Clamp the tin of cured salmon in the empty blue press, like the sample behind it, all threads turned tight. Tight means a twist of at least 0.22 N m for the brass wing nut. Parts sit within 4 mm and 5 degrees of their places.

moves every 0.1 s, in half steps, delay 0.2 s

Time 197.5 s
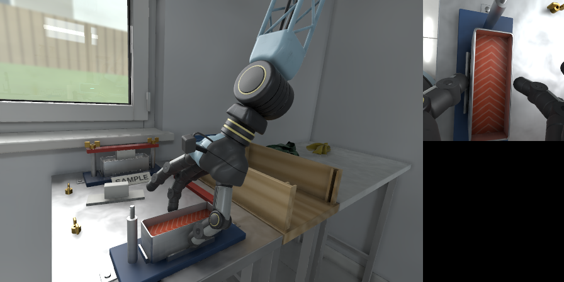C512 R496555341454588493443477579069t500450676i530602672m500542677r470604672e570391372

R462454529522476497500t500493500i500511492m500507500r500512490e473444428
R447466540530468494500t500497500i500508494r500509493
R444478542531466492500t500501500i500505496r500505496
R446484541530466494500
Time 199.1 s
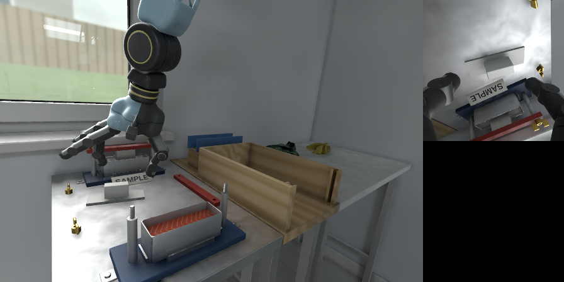C512 R454544375473593524405478477093t500440676i530624657m500556678r470624657e529383323

R478538518
R495524506
R500508503501500502500
hold
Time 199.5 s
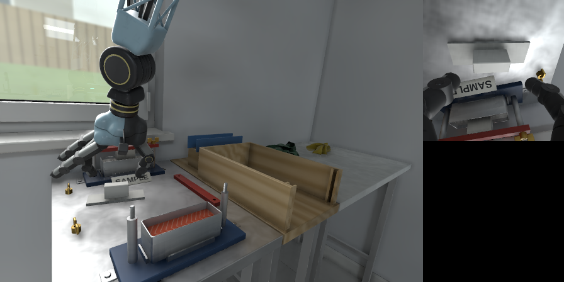C512 R445552382476592530408488463093t500440676i530624657m500556678r470624657e518395321

hold
R500512497m500499500
R499524496t500504500m500495500
R498534497t500508500m500492500
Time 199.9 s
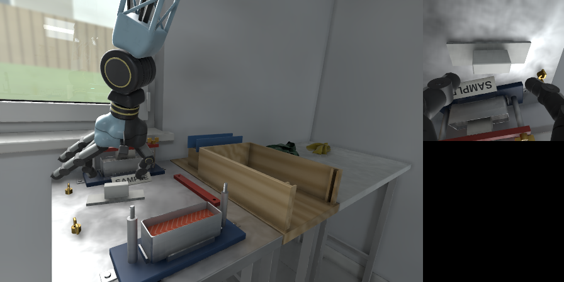C512 R445552382475592530408488462093t500440676i530624657m500556678r470624657e518395321

R499536498t500511500m500489500
R502532499t500511500m500489500
R502522499t500511500m500488500
R500512500t500511500m500489500
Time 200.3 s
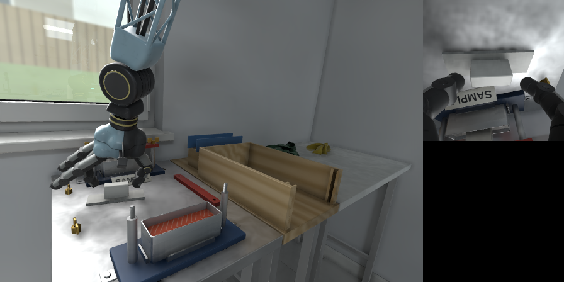C512 R445559382476592530408488463076t500448676i530624657m500547678r470624657e515400321

Rt500510500m500495500
Rt500500501m500496500
Rt500509498i500497502m500484496r500497503
Rt500519495i500493506m500467490r500494505
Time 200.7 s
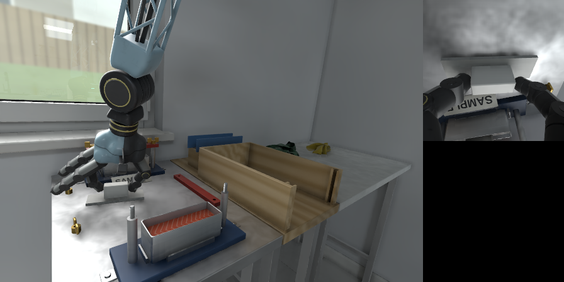C512 R445561382475592530408488463057t500458676i530624657m500539678r470624657e513402321

R501500502t500529491i500493506m500457483r500493506
Ri500492506r500492506
Rt500529492i500492506m500458484r500492506
R500496500t500527492i500492506m500460485r500492506
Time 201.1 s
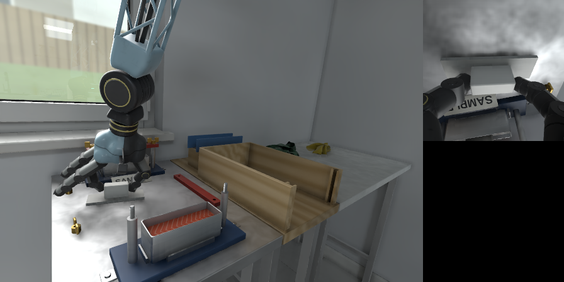C512 R445561382475592530408488463054t500459676i530618663m500536678r470619662e513402321

R500482500t500526493i500492505m500461486r500492505
R502464499t500525493i500492505m500462486r500492505
R511440492i500492505m500462487r500492505
R526426481500496500500i500492505m500463487r500492505
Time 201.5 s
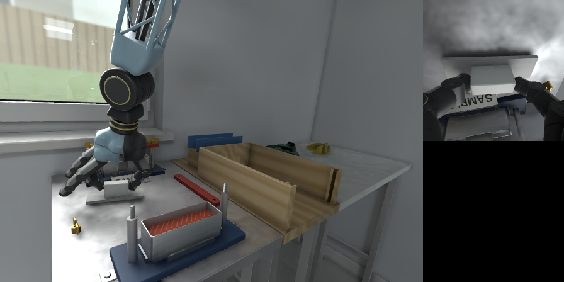C512 R445560382475592530408488462054t500459675i530610669m500536678r470610668e514401321

R544422466500492500500r500492504
R562432453500490500500
R574446442500490500500
R578458437502488499500t500524494r500497501
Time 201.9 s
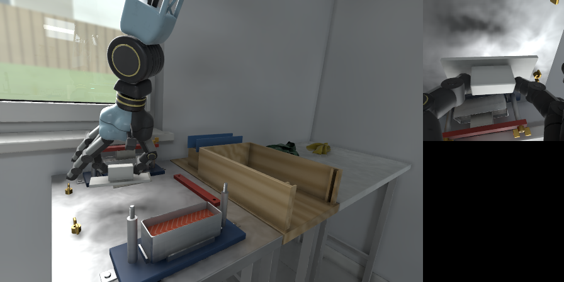C512 R451545377474592529410487459054t500459675i530600675m500536678r470599675e522389318

R583470434500488497500
R586478434499488498500
R586484434499488498500
R586488434499488498500
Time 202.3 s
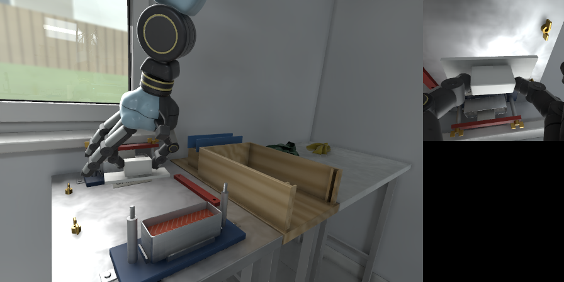C512 R467537364472592528413488452054t500459675i530599675m500536678r470595676e532375309

R580494436500488497500
R574496442500490497500
R559498455499494498500
R541500468499496498500
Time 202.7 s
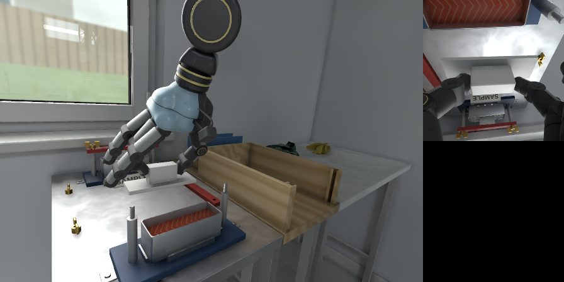C512 R484535351469592525418488444054t500459675i530599675m500536678r470595676e539367301

R520502486
hold
R500500500
hold
